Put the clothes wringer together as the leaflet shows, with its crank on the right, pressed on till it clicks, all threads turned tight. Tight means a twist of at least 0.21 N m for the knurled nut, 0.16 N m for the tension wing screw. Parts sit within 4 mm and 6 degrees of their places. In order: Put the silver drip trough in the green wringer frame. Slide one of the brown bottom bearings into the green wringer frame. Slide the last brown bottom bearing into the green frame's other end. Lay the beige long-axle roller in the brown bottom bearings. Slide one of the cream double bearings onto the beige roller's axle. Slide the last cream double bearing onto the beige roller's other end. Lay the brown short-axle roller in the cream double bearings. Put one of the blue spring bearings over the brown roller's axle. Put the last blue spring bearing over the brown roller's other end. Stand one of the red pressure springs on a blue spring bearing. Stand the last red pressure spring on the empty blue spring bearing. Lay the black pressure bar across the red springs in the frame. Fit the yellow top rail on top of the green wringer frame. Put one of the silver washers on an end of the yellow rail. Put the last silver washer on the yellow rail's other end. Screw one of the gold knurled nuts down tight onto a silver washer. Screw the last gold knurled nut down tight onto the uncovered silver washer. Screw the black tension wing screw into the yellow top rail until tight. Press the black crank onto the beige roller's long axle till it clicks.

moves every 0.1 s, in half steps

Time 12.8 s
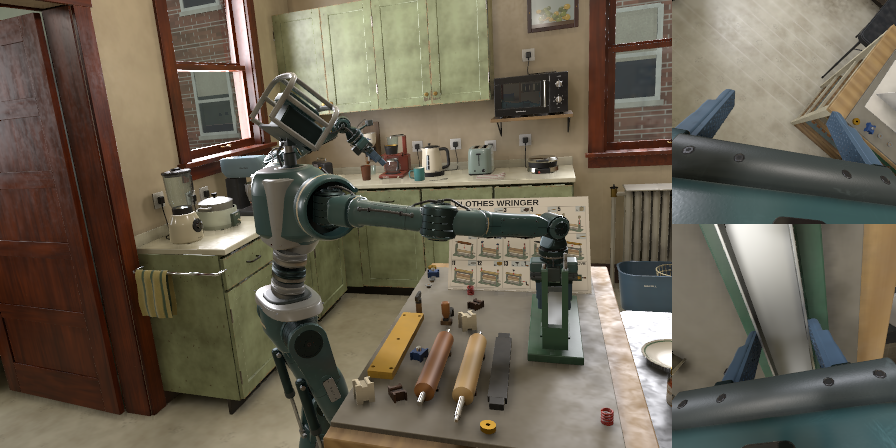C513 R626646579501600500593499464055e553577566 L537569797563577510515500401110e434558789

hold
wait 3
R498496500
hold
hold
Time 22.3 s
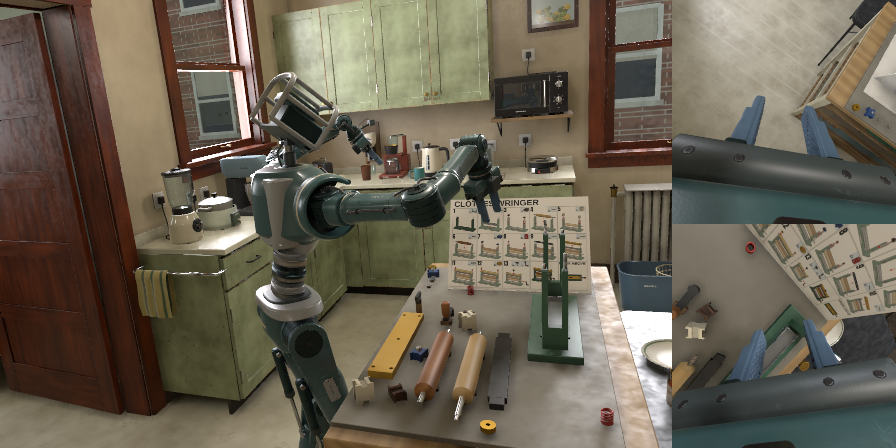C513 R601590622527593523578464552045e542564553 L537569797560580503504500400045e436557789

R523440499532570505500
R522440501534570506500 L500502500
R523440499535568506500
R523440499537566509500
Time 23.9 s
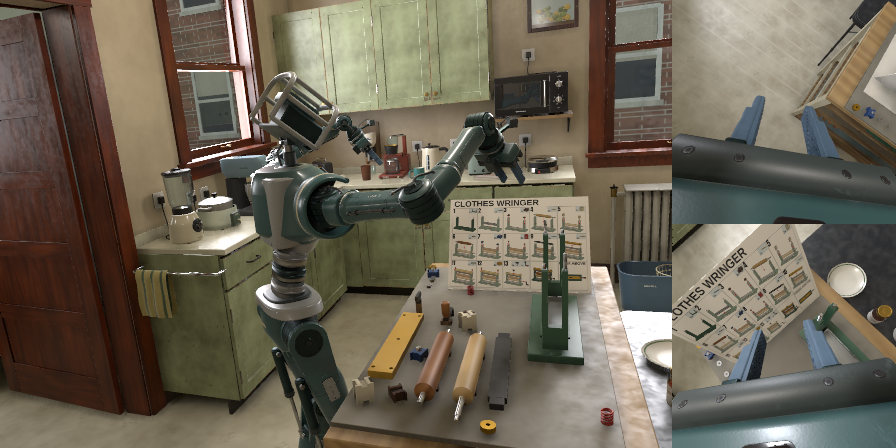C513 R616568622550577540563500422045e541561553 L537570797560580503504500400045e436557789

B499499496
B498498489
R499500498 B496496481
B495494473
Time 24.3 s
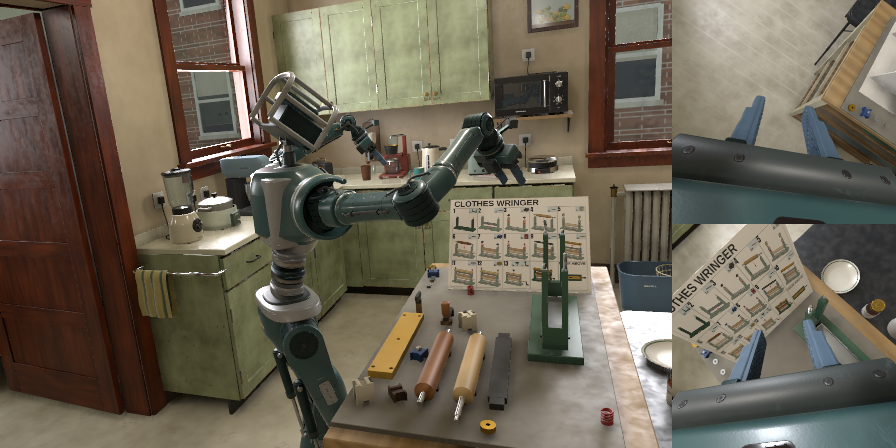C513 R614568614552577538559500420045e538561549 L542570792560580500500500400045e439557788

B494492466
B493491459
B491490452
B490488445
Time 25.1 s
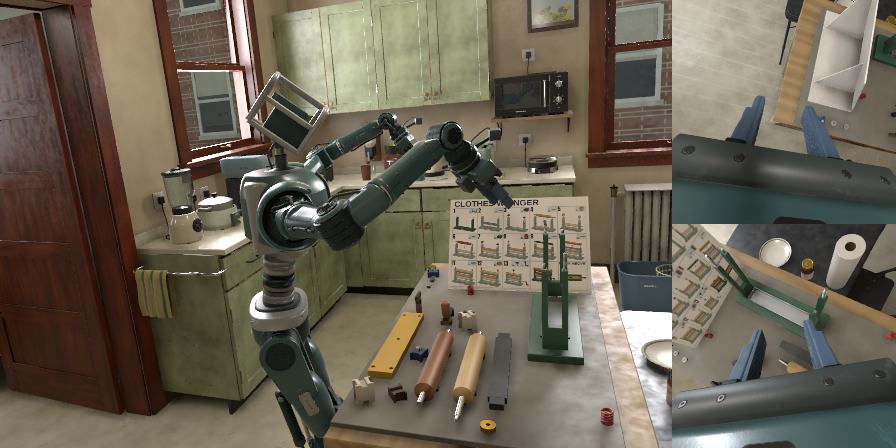C513 R585568550561577519529500404045e495561515 L577570742556580480467500406045e477557773

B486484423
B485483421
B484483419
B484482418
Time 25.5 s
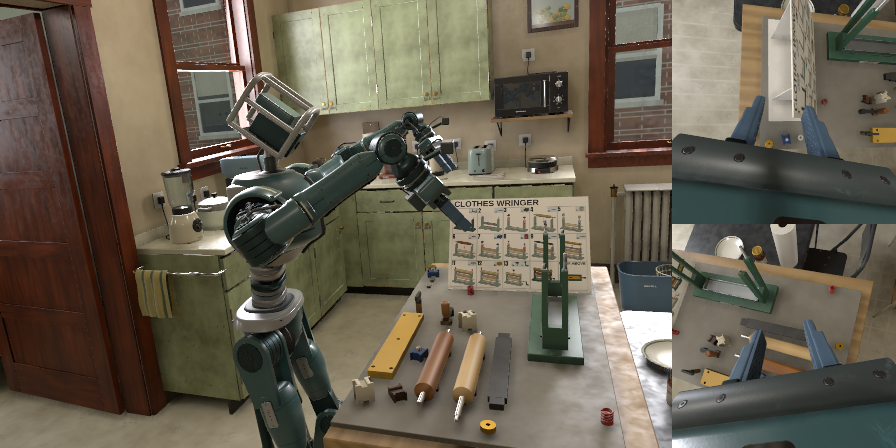C513 R557568516564577506508500400045e456561500 L590570705551580469448500415045e501557755

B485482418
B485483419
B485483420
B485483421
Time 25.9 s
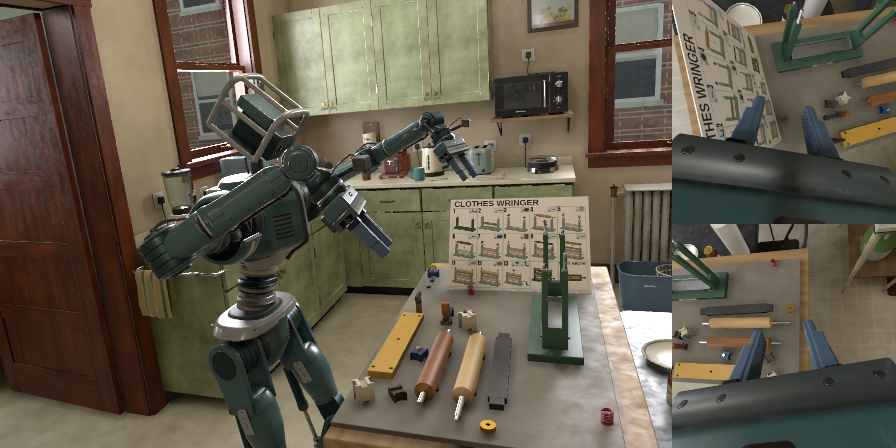C513 R510568482563577488480500402045e414561494 L594570654540580456426500433045e521557730

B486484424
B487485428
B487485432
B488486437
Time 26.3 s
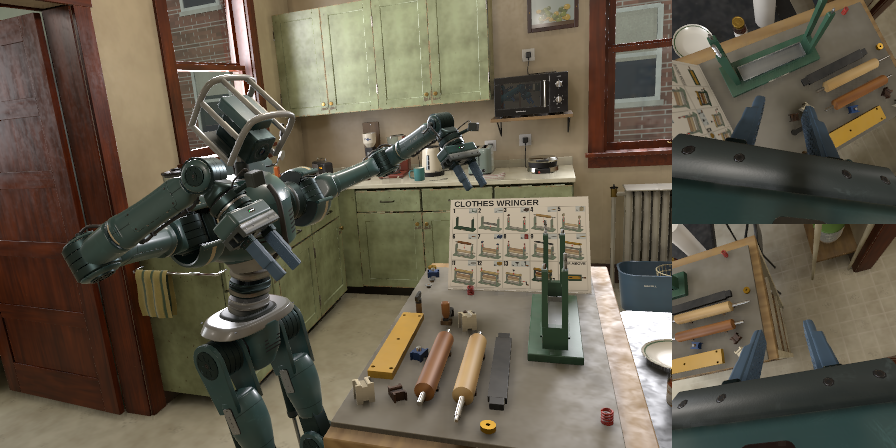C513 R468568465559577474460500409045e376561499 L587570615530580448413500450045e533557704

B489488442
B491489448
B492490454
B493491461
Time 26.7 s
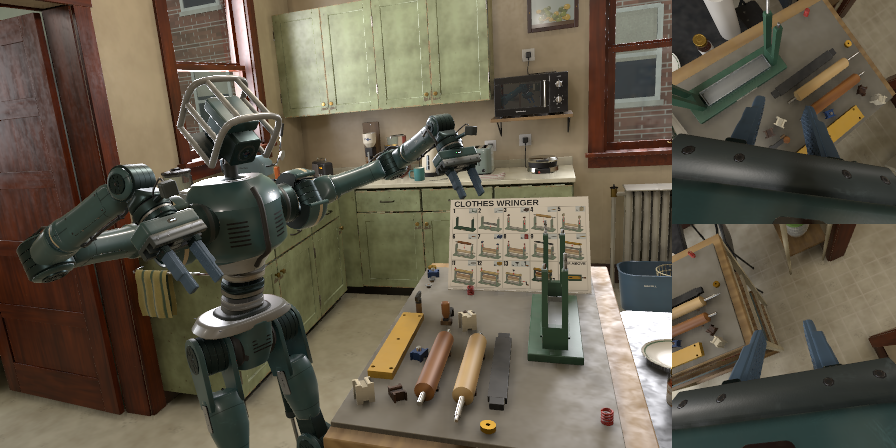C513 R437568459554577465446500416045e350561507 L578570589521580444407500464045e538557684

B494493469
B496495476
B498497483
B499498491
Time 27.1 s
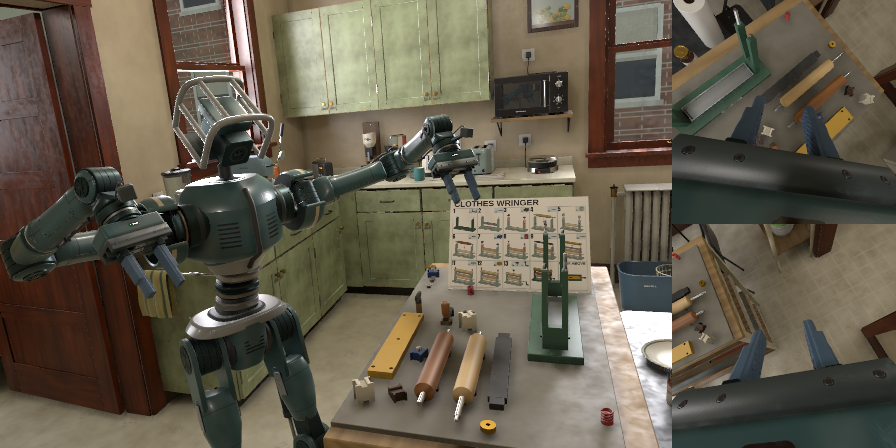C513 R423568458552577462440500420045e338561512 L572569578518580443404500471045e539557675

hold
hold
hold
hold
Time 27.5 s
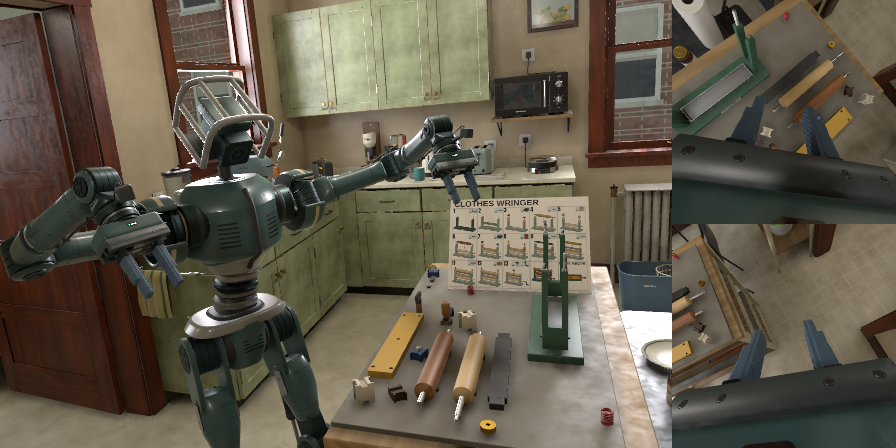C513 R423568458552577462440500420045e337561513 L572570578518580443404500471045e539557674

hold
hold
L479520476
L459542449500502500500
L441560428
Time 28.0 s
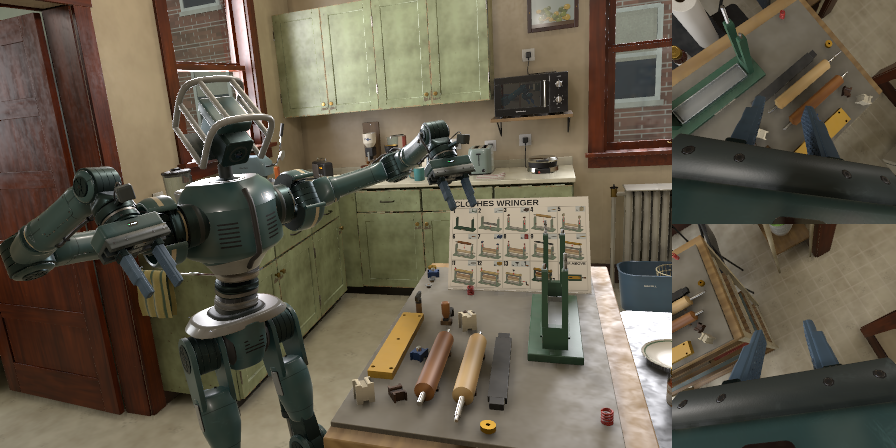C513 R423568458552577462440500420045e337561513 L568574573517580443404500471045e540557672

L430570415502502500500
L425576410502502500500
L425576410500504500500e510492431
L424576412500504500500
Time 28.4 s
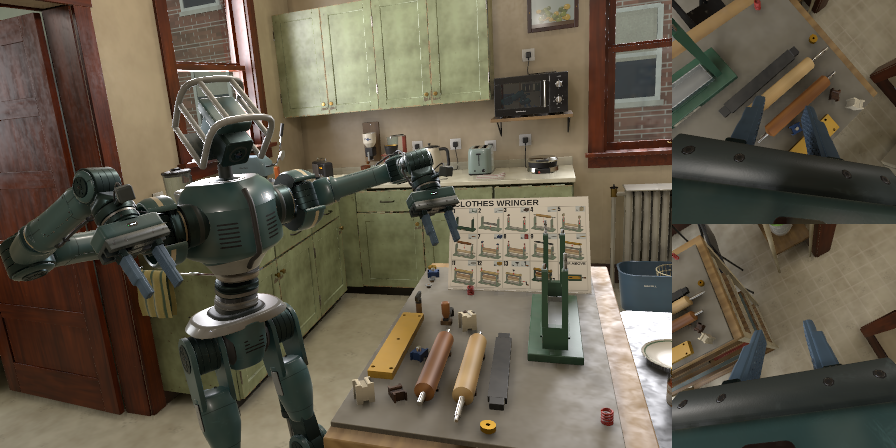C513 R423568458552577462440500420045e337561513 L554588556516581444404500473045e543557660

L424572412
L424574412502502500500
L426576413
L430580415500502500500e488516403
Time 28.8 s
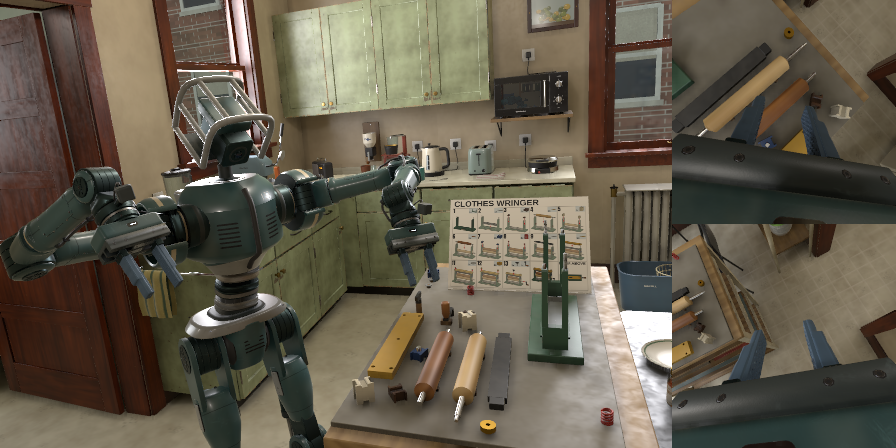C513 R423568458552577462440500420045e337561513 L535607535515582444403500474045e543558639

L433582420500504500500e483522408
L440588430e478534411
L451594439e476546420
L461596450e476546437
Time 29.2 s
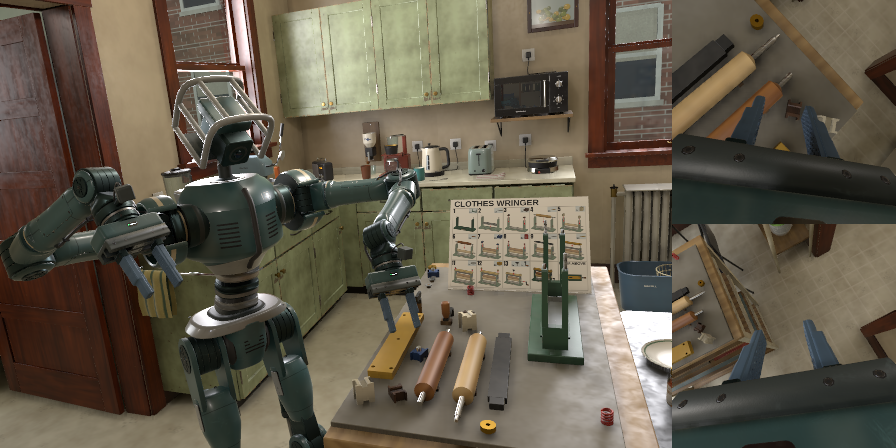C513 R423568458552577462440500420045e337561513 L523624520514582444403500476045e538565619

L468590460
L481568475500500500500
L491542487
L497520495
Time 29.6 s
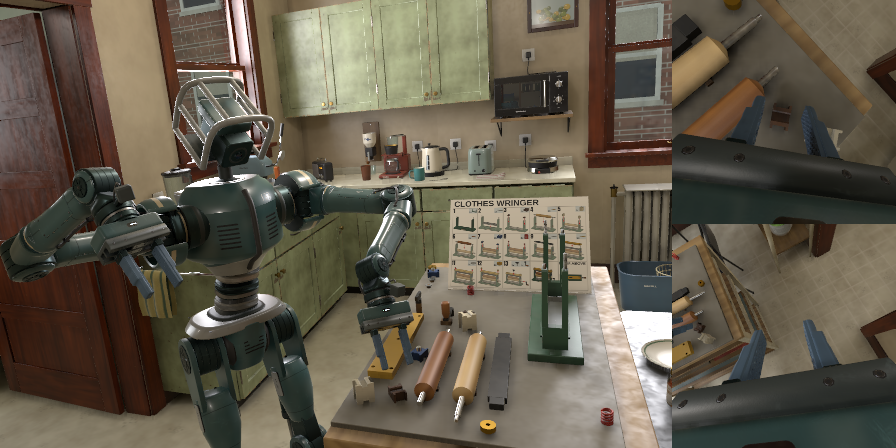C513 R423568458552577462440500420045e337562512 L517642513514582444403500476045e534574611

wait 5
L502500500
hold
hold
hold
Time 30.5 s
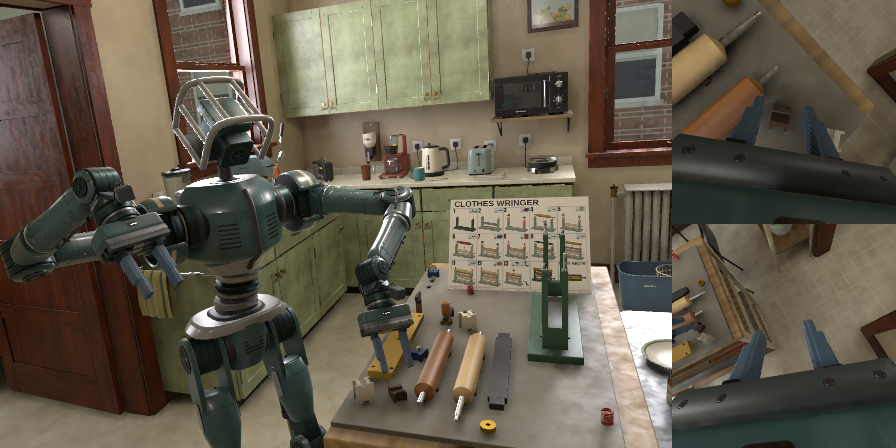C513 R423568458552577462440500420045e337562512 L517643512514582444403500476045e534574610

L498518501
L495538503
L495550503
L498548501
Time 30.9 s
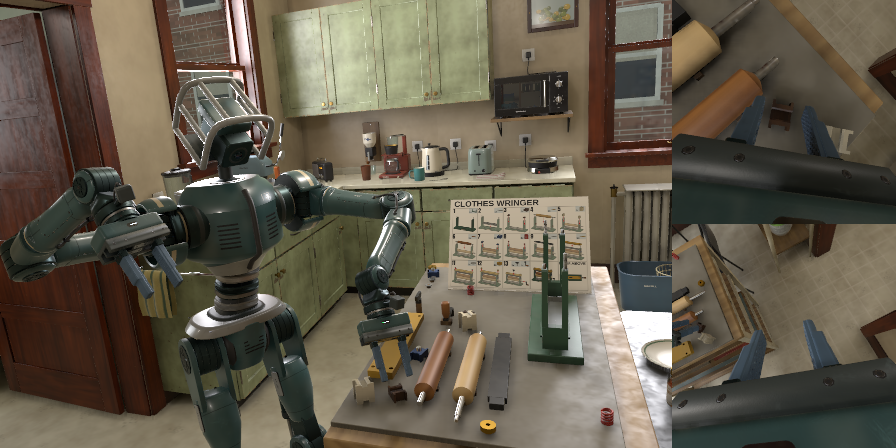C513 R423568458552577462440500420045e337562512 L516649513514582444403500476045e533578610

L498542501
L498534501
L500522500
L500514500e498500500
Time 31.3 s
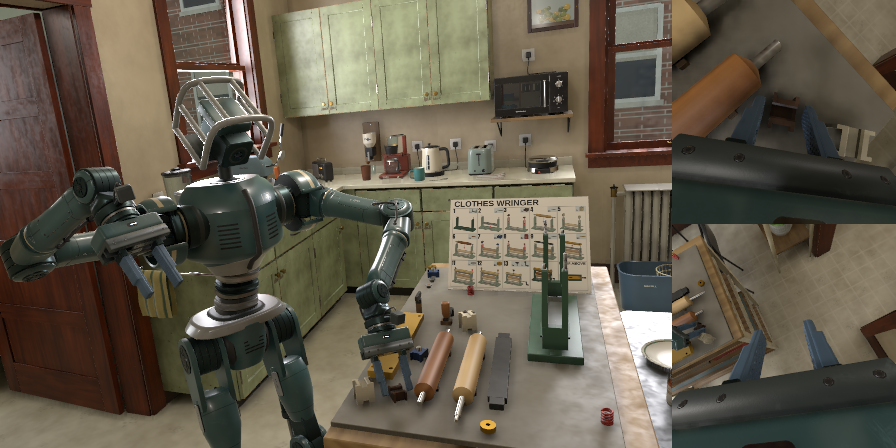C513 R423568458552577462440500420045e337562512 L516657513514582444403500476045e532583609

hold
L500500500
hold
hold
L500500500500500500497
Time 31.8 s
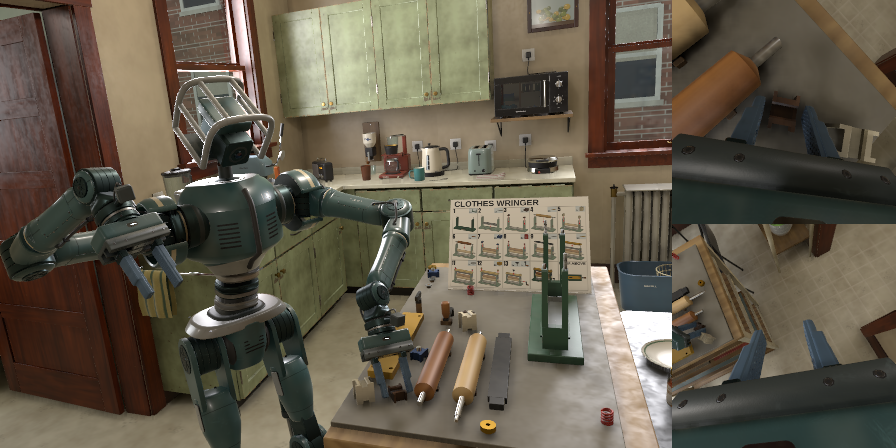C513 R423568458552577462440500420045e337562513 L516658513514582444403500476045e532582609

hold
L500500500500500500497
hold
L500500500500500500497
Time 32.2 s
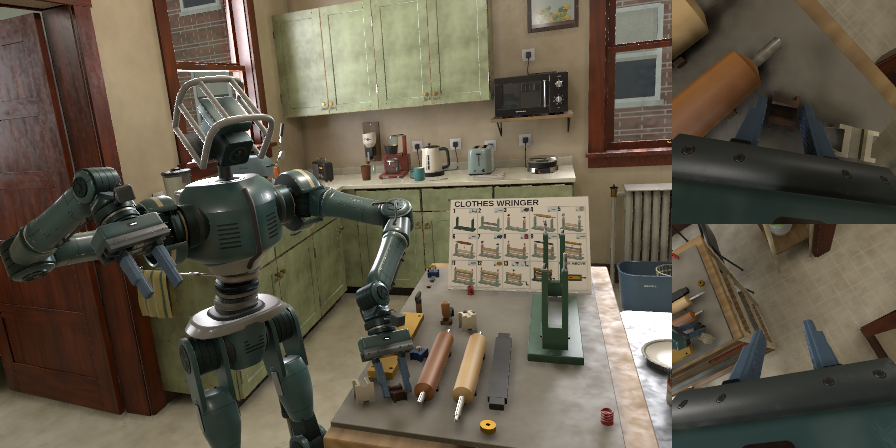C513 R423568458552577462440500420045e337562513 L516658513514582444403500476039e532582609

hold
L500500500500500500497
hold
L500500500500500500497
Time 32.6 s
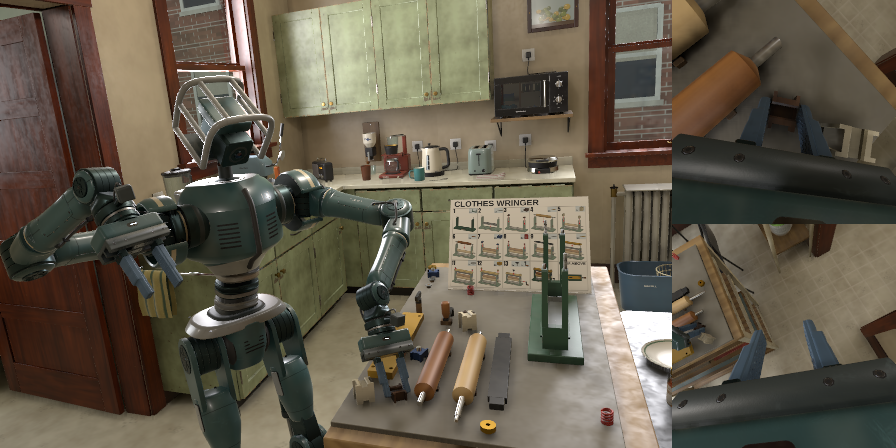C513 R423568458552577462440500420045e337562513 L516658513514582444403500476033e532582609

hold
L500500500500500500497
hold
hold
hold
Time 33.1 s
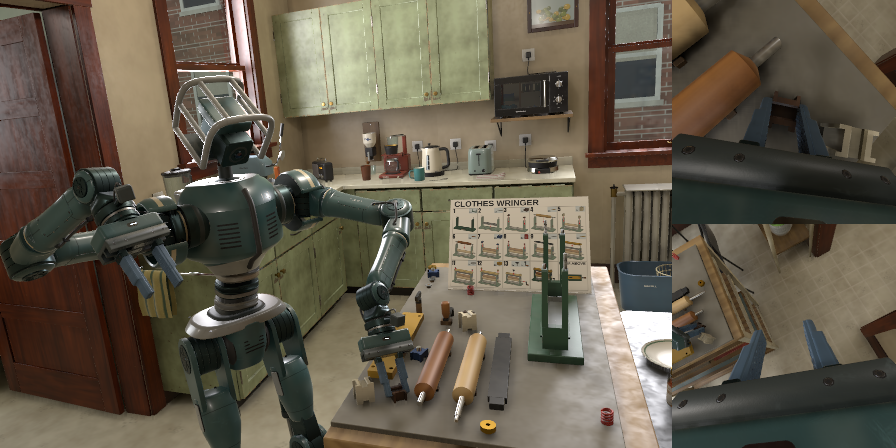C513 R423568458552577462440500420045e337562513 L516658513514582444403500476029e532582609

L500492500
L500476500
L511452507
L528424521500496500500
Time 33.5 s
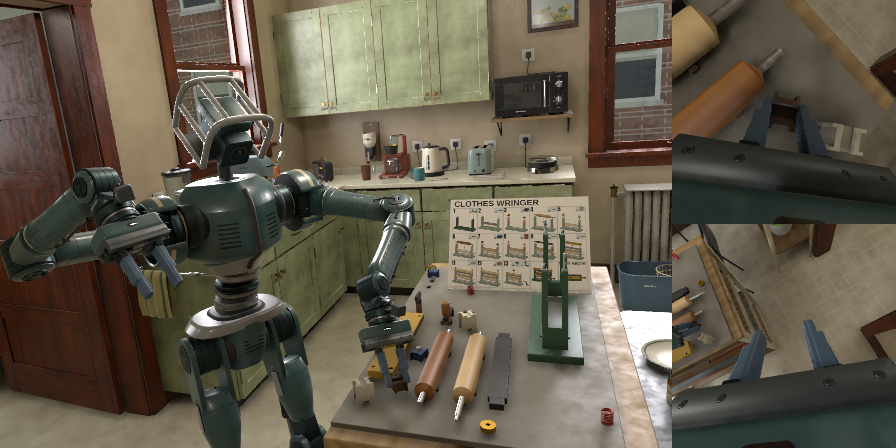C513 R423568458552577462440500420045e337562513 L518650514514582444403500476029e533579610

L545404535502492500500
Re500498500 L560400549503490503500e530436563
L576408561503486503500e528442570
L588424570504480501500e526460580
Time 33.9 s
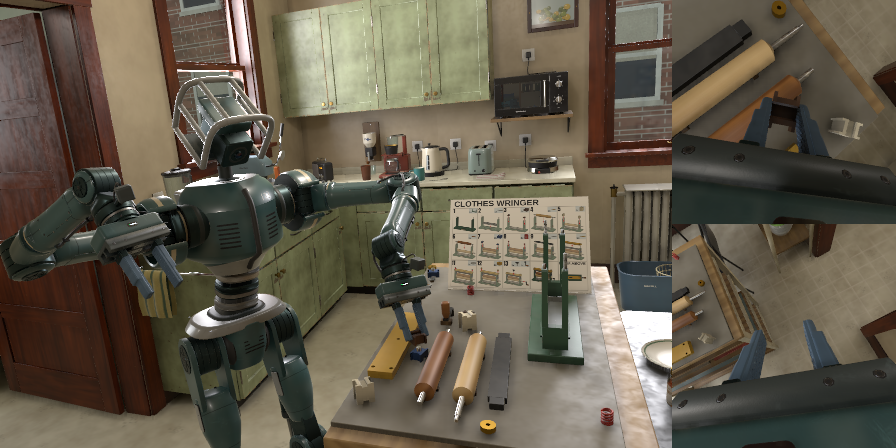C513 R423568458552577462440500420045e337561513 L532629526518583447406500466029e540567624

L596438578504476501500e521472583
L602446582503474503500e516474582
L602450582503474503500e510482578
L602450580502474500500e505484573
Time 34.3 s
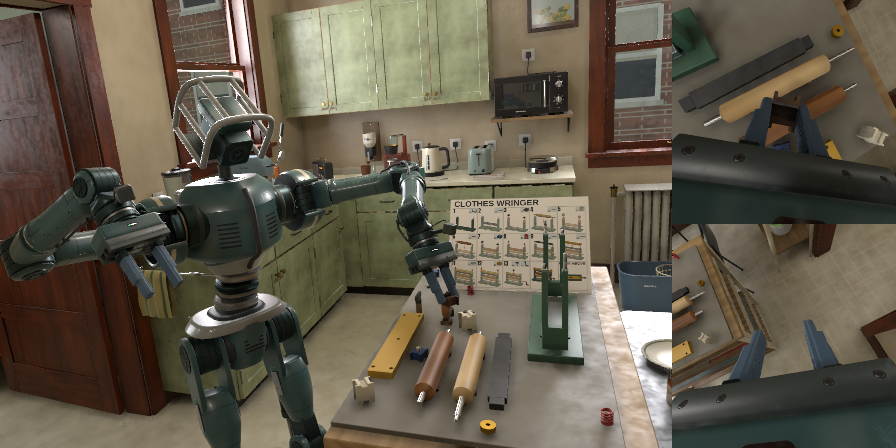C513 R423568458552577462440500420045e337561513 L551619541526584453413499451029e544562642

L602450582502474500500
L602450582502474500500
L602450582502474499500
L602450582502474499500
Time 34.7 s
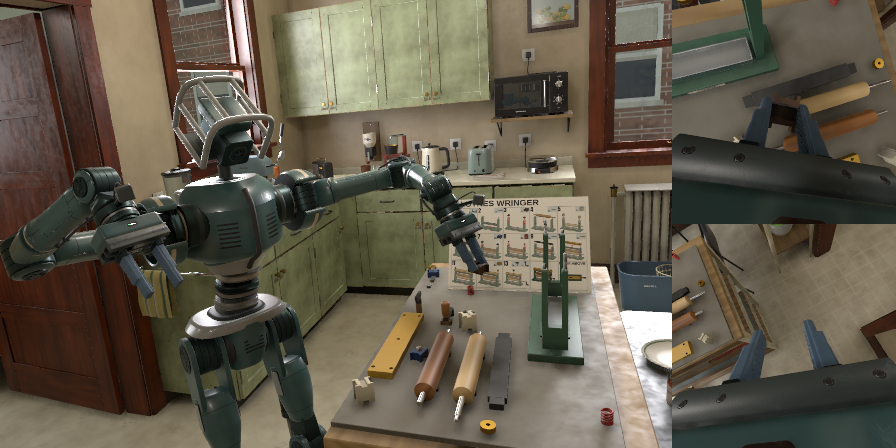C513 R423568458552577462440500420045e337561513 L576606562535585461426500433029e543560656

L602448582500474500500
L602448582500474498500e495492532
L601448584500474498500e494486523
L599450583499474498500e496488516
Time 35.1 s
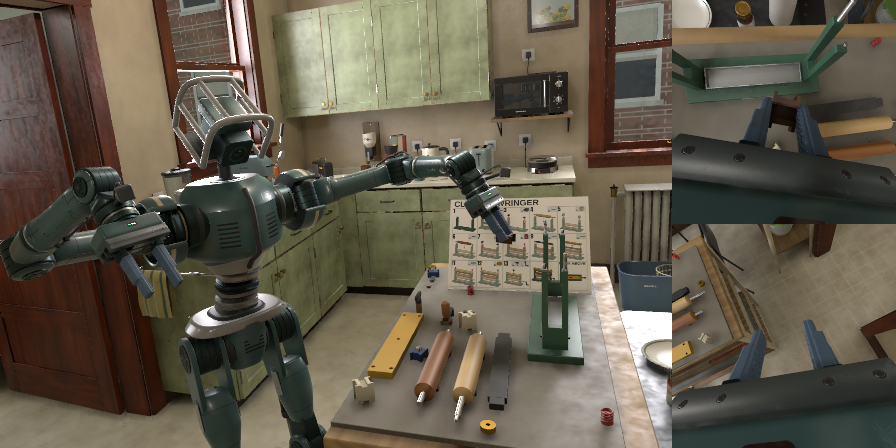C513 R423568458552577462440500420045e337561513 L599595580543585468440500420029e542558664

L600456581499474496500
L600464581499476496500
L600474581499478498500
L598486579499480498500
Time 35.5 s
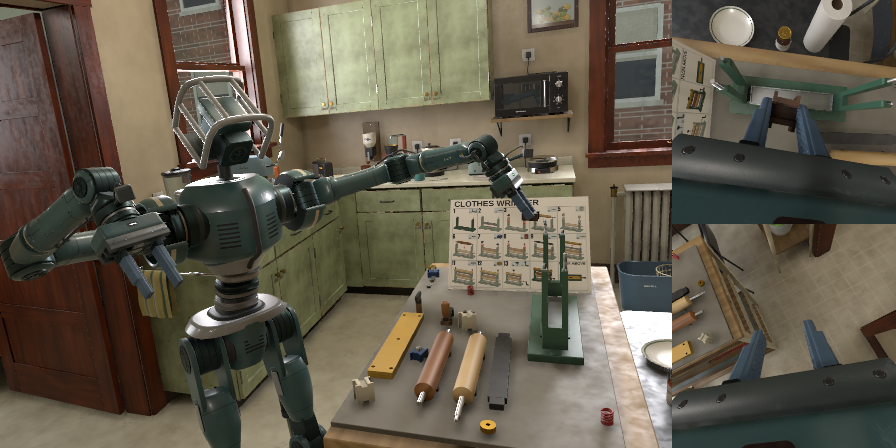C513 R423568458552577462440500420045e337561513 L621588598549584475455500411029e542557664

L594500574499484496500
L586512570499486496500
L571516556499490496500
L548514538500494498500
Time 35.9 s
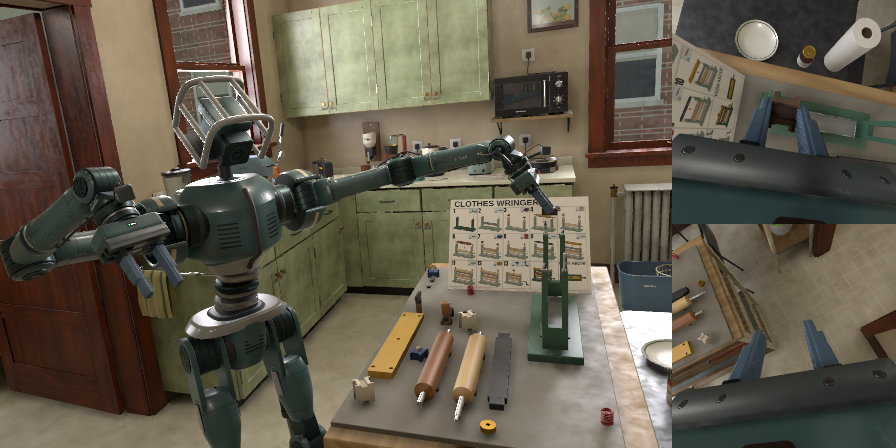C513 R423568458552577462440500420045e337561513 L638590612553582479463499407029e543558658

L526508519
L511504507500498498500
L502500500
hold
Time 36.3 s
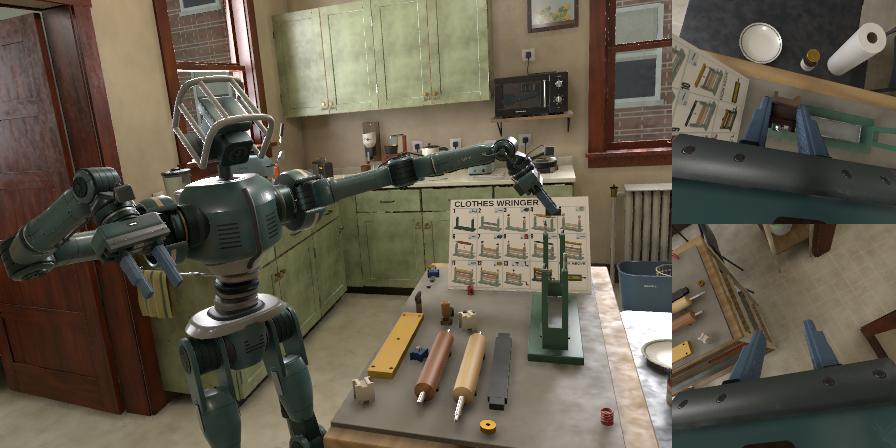C513 R423568458552577462440500420045e337561513 L640590613553582479464500407029e543559655

hold
hold
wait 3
L499516494
L500532492502502500500
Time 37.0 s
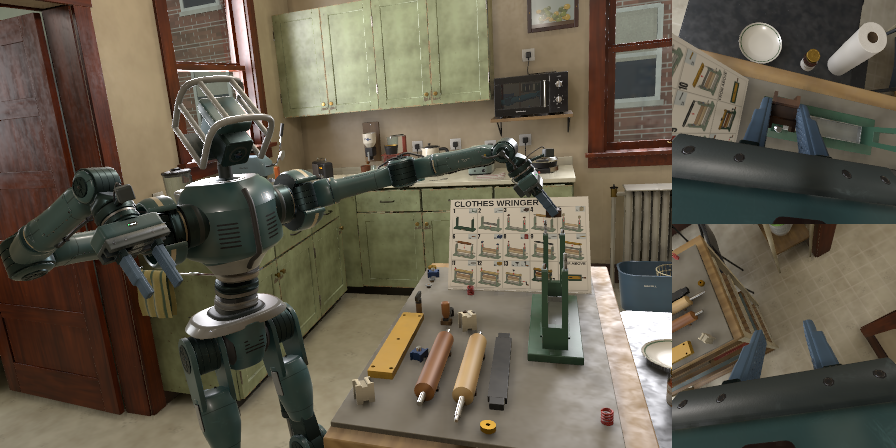C513 R423568458552577462440500420045e337561513 L640593612553582479464500407029e543559656

L501550494
L500560498
L500550500
L500530500
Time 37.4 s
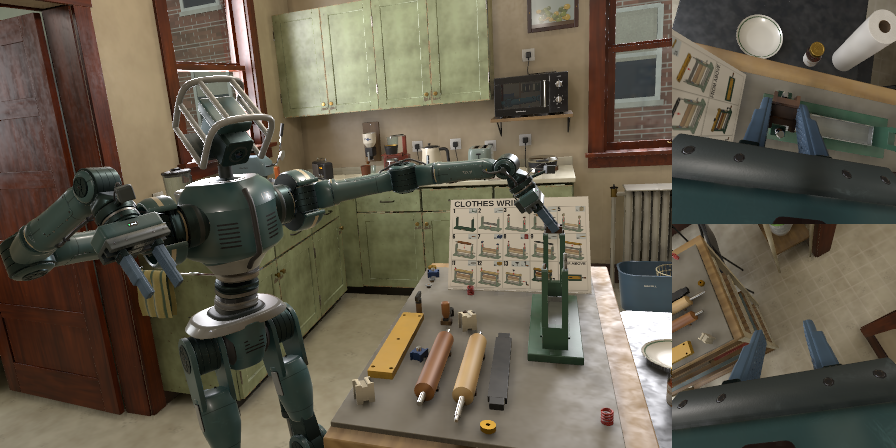C513 R423568458552577462440500420045e337561513 L640603612553582480464501407029e544564657

L500514500
L500508500
hold
hold
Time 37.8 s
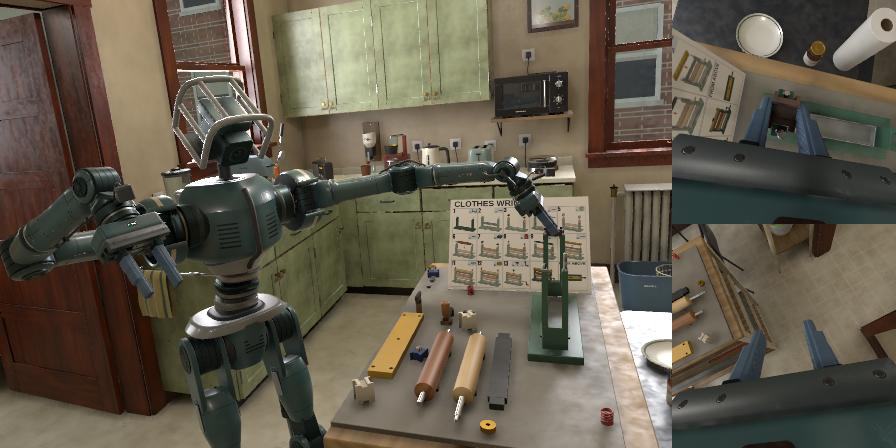C513 R423568458552577462440500420045e337561513 L640605612553582480464501407029e544564657

hold
hold
L500512498
L500526498
L500534498499500498500
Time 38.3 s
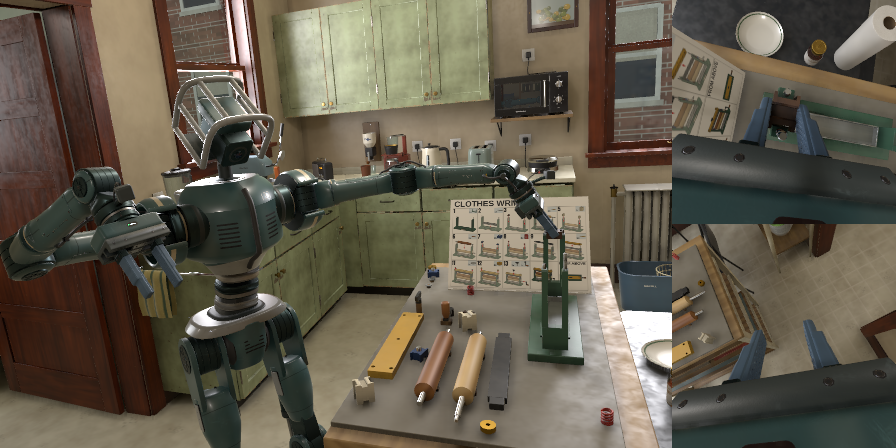C513 R423568458552577462440500420045e337561513 L640608612553582480464501407029e544565657

L500532498496500491500e495508530
L500520498491500475500e490506559
L502506499485500461500
L502498499482500457500
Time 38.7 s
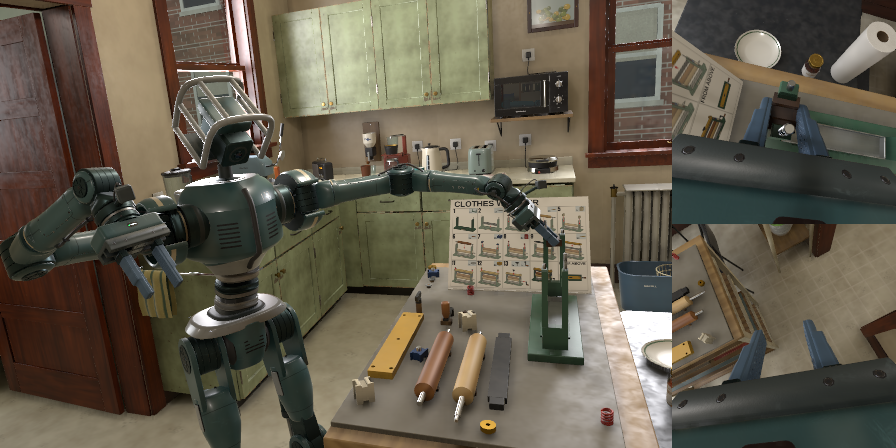C513 R423568458552577462440500420045e337561513 L641612612567570475464501407029e542568668

L500500498483500459500
L500512498486500466500
L499530498490502475500
L499552496493502486500
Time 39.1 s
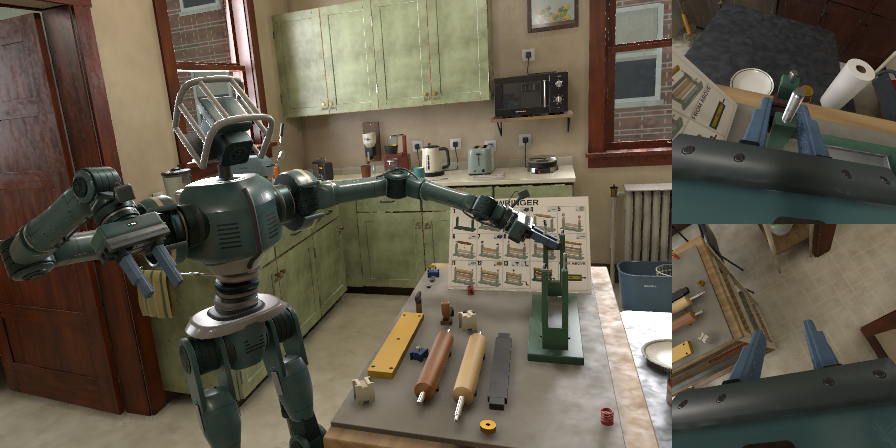C513 R423568458552577462440500420045e337561513 L641615612582548469464501407029e540572677

L499570496
L499578496500500500500
L499576496
L501564496
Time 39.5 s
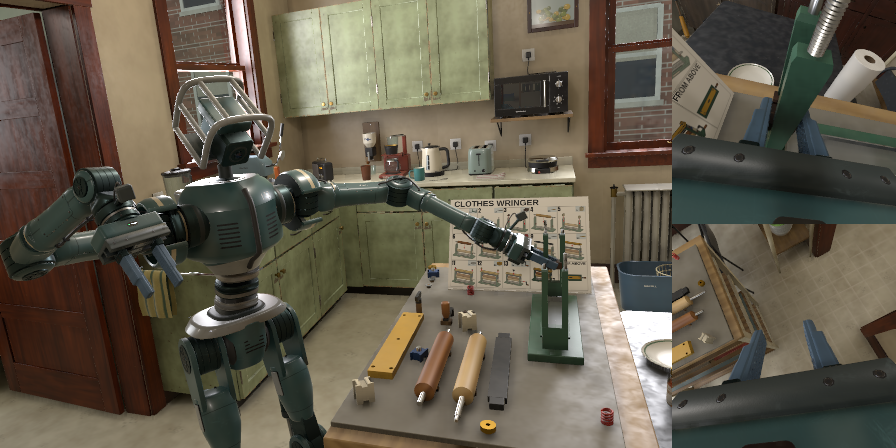C513 R423568458552577462440500420045e337561513 L641631612583545468464500407029e540578674

L499550496
L499532496
L501516496
hold
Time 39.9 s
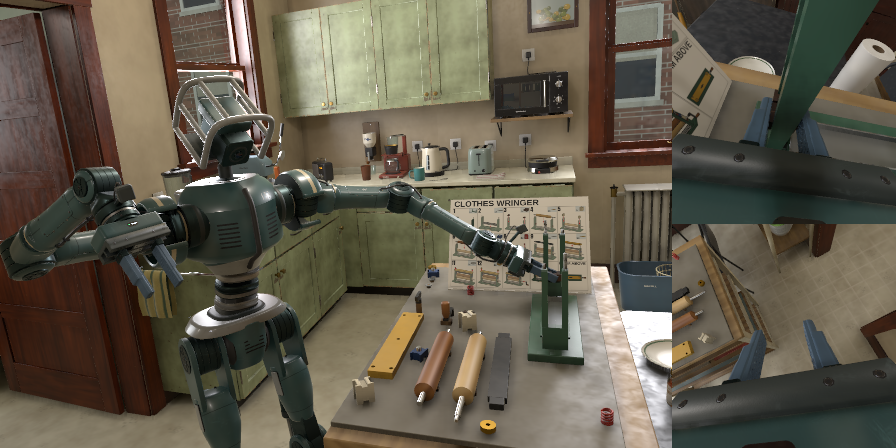C513 R423568458552577462440500420045e337561513 L641638612583546468464500407029e541581672

hold
hold
L501500496500500500516
hold
L501500496
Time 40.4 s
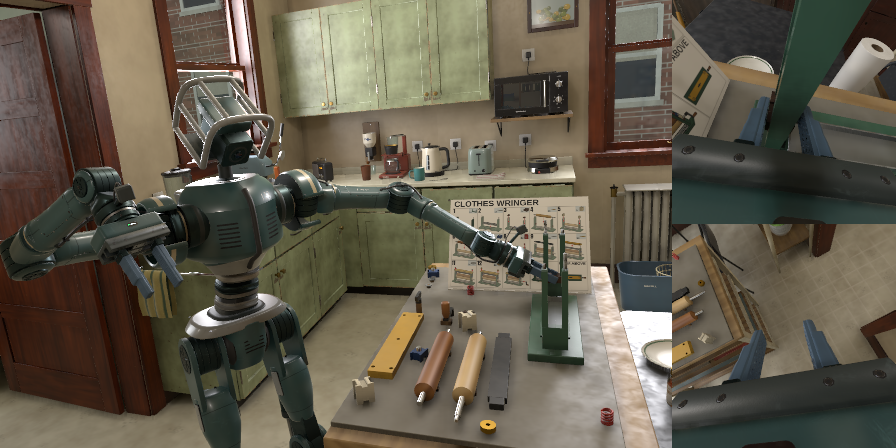C513 R423568458552577462440500420045e337561513 L640639612583546467463500407039e541582671

hold
hold
hold
L502484500
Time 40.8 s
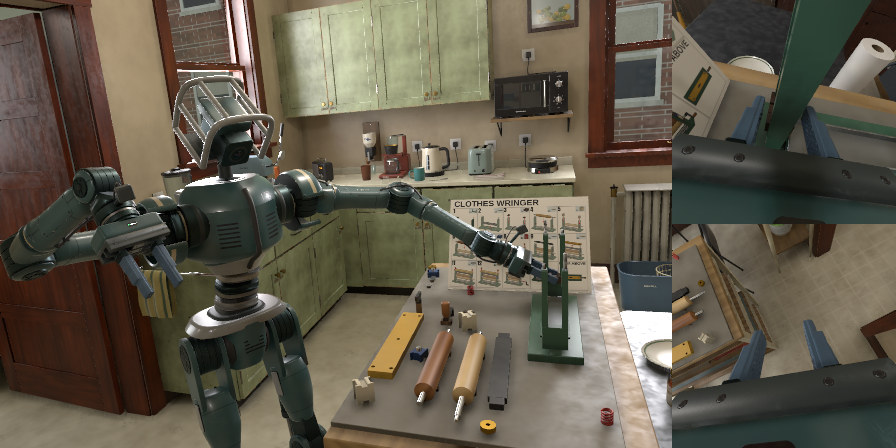C513 R423568458552577462440500420045e337561513 L641638612583546468464500407045e541582671

L500458502
L499428504
L500408502
L502398499501500502500
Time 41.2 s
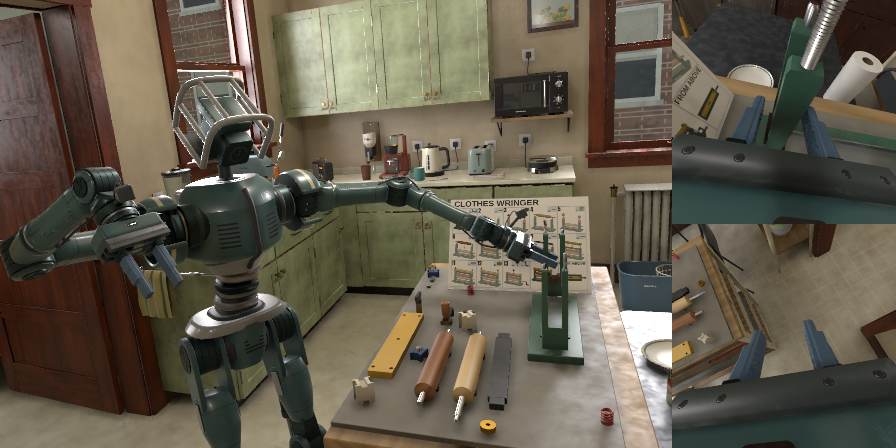C513 R423568458552577462440500420045e337561513 L641624612583545468464500407045e540576676

Re500502500 L502396499503500507500e497460514
L501404502506498516500e498464501
L501418502513498530500e510472474
L500428500517500541500
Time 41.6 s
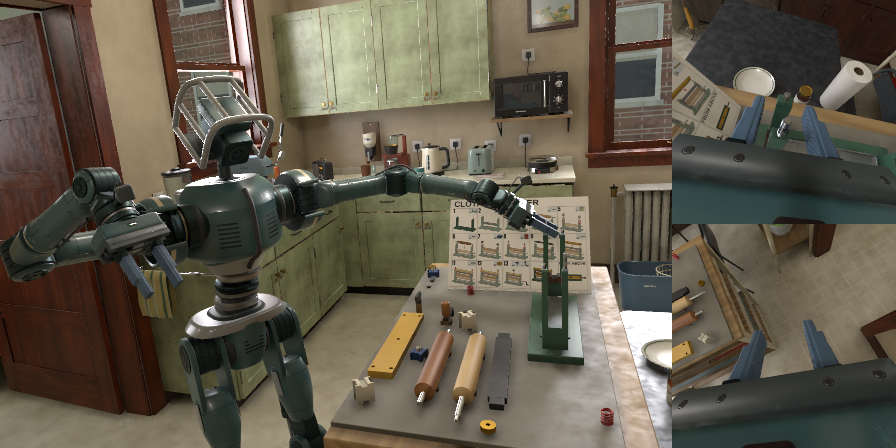C513 R423568458552577462440500420045e337562513 L641605613579554471465501406045e540568675

L497438497515502541500
L497442497514502534500
L498446501513502530500
L488450499517510525500
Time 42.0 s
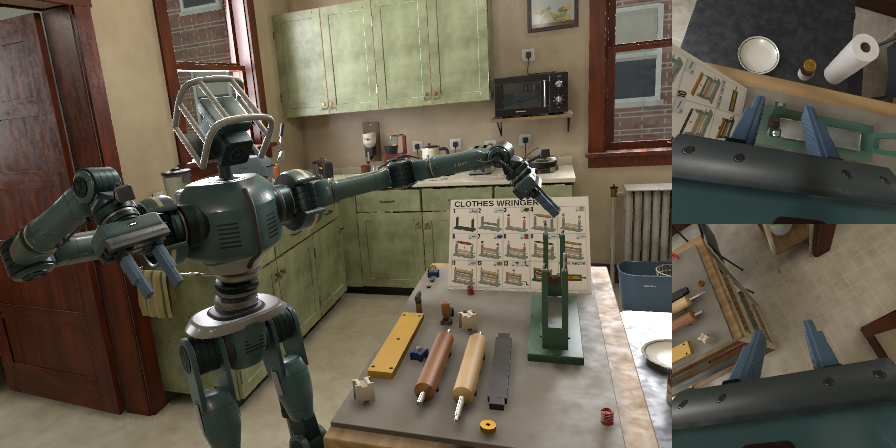C513 R423568458552577462440500420045e337562513 L641591612560577477463501407045e543560659

L468460496527528517500
L450482494536544513500
L434524493539554509500
L422554490537560509500
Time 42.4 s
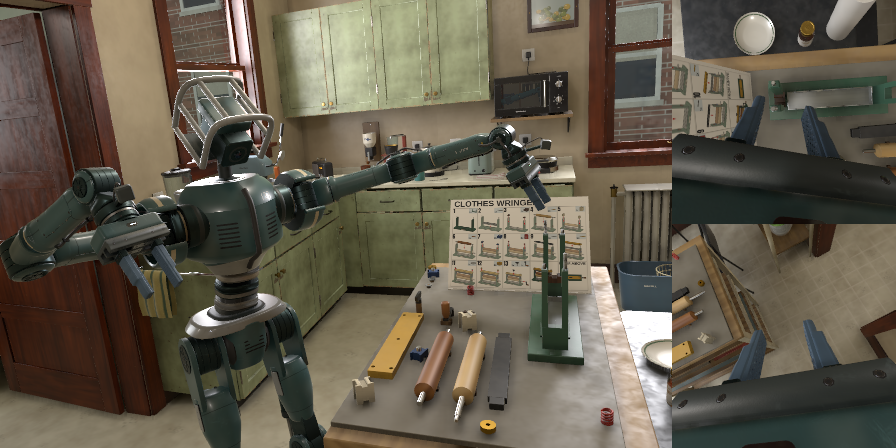C513 R423568458552577462440500420045e337562513 L630586610543589483436517425045e543556656

L416568490535562510500
L414568488532566512500
L414566488530566513500
L414566488527566515500
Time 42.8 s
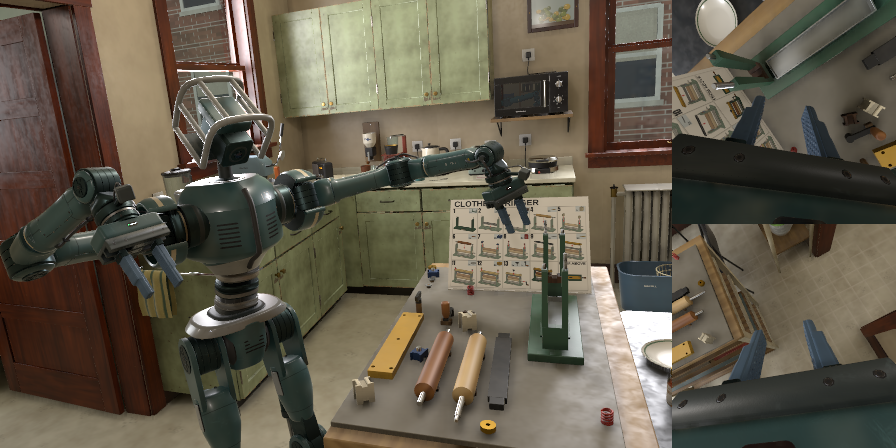C513 R423568458552577462440500420045e337562513 L611601608529595489408524469045e542561666

L414566488525568516500
L414568488523568516500e499510512
L413570487521568517500e497508512
L415574486516566518500
